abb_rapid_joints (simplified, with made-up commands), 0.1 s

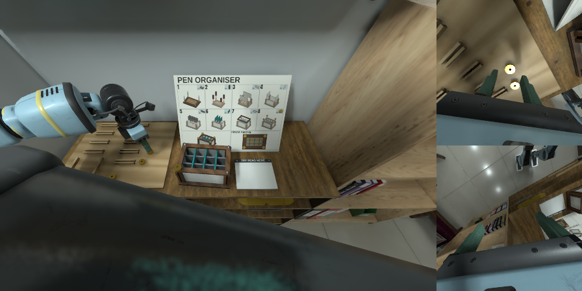R joints 18 120 29 130 -50 90 -132, 290 -321 359, 0 0 -100, 0 100 0, 110. L joints 83 72 -77 111 -101 83 5, 412 391 68, -1 0 -100, -57 -82 0, 48. Torso joints 471. Base. Head 15 53. Camera 141 19 542, 58 15 -80, 26 -97 0
T_ROB_R: MoveAbsJ [17.6,119.9,28.9,130.0,-49.6,89.7,-132.1], v10, fine, tool0;
T_ROB_R: g_MoveTo 110.0;
T_ROB_L: MoveAbsJ [82.6,72.1,-76.8,111.4,-101.0,83.0,4.6], v10, fine, tool0;
T_ROB_L: g_MoveTo 48.3;
Set_torso [471.1];
Set_base [0.0,0.0,0.0];
Set_head [14.9,53.3];

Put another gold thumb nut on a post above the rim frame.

T_ROB_L: MoveAbsJ [81.3,71.8,-77.3,111.0,-102.0,81.6,3.2], v60, fine, tool0;
Set_base [0.0,0.1,0.0];
